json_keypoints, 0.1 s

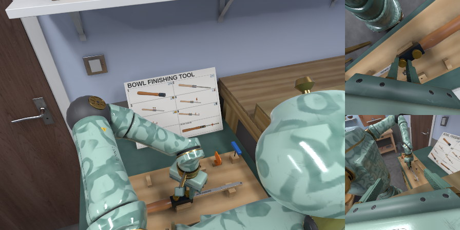R 310 -269 1269, 1 91 -40, 100 1 4, 110. L 370 131 945, 0 0 -100, 58 81 0, 20. Base. Camera -77 180 1664, 77 -2 -64, -5 -100 -3
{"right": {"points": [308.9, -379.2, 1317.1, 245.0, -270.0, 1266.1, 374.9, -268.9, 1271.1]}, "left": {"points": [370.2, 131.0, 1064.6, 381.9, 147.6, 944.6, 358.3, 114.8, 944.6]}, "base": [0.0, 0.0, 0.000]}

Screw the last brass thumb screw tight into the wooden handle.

{"right": {"points": [309.0, -379.3, 1317.1, 245.0, -270.1, 1266.0, 374.9, -269.1, 1271.0]}, "left": {"points": [370.6, 130.6, 1065.4, 386.6, 153.3, 945.4, 354.3, 108.4, 945.4]}, "base": [-0.1, 0.0, 0.000]}
